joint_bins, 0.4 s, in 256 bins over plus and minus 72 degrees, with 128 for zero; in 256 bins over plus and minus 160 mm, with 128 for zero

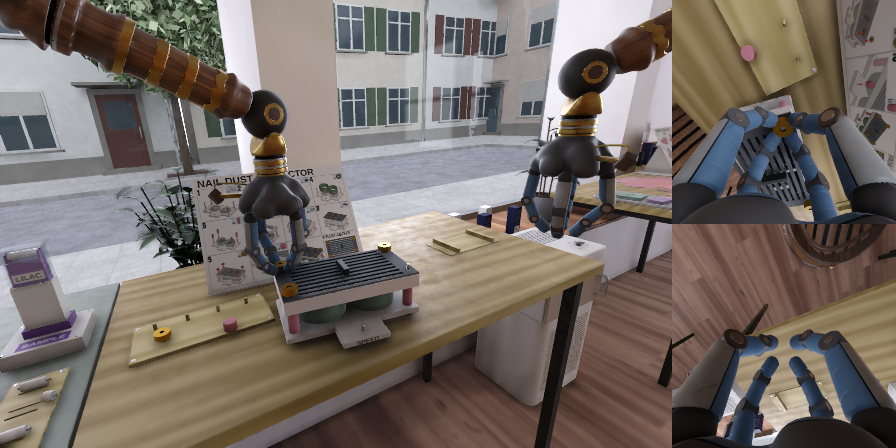R joints 102 94 -128 138 62 -62 23, 314 -477 147, 0 0 -100, 94 33 0, 30, tips 0 -25 178, 25 0 179, 0 25 178, -25 0 179. L joints 24 86 -118 105 77 -64 -78, 578 27 112, 0 0 -100, 96 29 0, 21, tips 0 22 179, 24 -2 178, 0 -19 178, -17 -3 177. Torso joints 477. Base. Camera 8 219 378, 83 -47 -31, -51 -86 -6

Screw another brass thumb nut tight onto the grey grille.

128 128 128 128 128 128 128 40 128 128 128 128 128 128 128 128 128 128 128 128 126 131 125 128 131 131 79 8 128 128 128 127 128 127 129 127 128 127 129 128 128 128 128 128
